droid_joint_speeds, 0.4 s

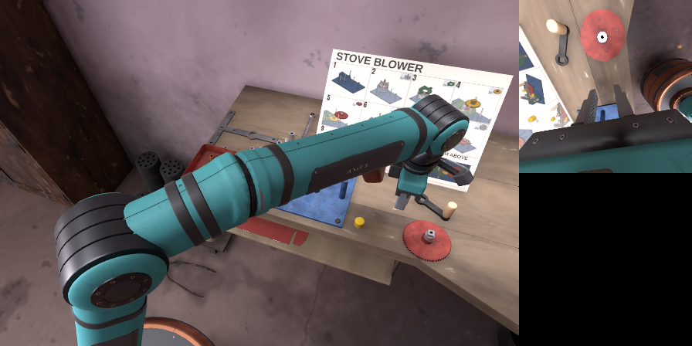R joints 24 16 84 0 80 -131, 753 -313 922, 0 1 -100, -96 -29 0, 30. Camera 235 -382 1583, 45 44 -77, 63 -78 -7

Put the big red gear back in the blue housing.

[0.14, 0.15, -0.13, 0.00, -0.02, -0.14, 0.73]
